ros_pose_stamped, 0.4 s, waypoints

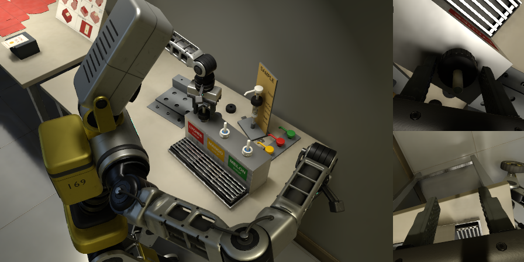R 449 -340 243, 0 0 -100, -96 -29 0, 50. L 401 170 176, 0 0 -100, -65 76 0, 54. Base. Camera -2 -694 1062, 28 64 -72, 92 -40 0
right_pose: {position: {x: 0.4491, y: -0.3401, z: 0.2435}, orientation: {x: 0.805, y: -0.594, z: 0.000, w: 0.002}}
right_gripper: {position: 0.0496}
left_pose: {position: {x: 0.4010, y: 0.1698, z: 0.1763}, orientation: {x: -0.347, y: 0.938, z: 0.001, w: 0.001}}
left_gripper: {position: 0.0543}
base: {forward: 0.0000, left: 0.0000, turn_left: 0.000}

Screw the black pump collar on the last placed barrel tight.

right_pose: {position: {x: 0.4492, y: -0.3402, z: 0.2434}, orientation: {x: 0.805, y: -0.594, z: 0.000, w: 0.002}}
left_pose: {position: {x: 0.4012, y: 0.1698, z: 0.1764}, orientation: {x: -0.617, y: 0.787, z: 0.001, w: 0.000}}
base: {forward: -0.0001, left: 0.0000, turn_left: 0.000}
